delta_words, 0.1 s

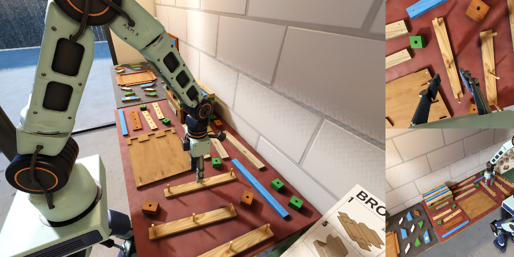R 10 546 478, -1 100 0, 29 0 -96, 58. Base. Camera 630, -1 59 81, 100 1 0

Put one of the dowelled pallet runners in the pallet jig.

R right 19 down 22 away 2 B500500500
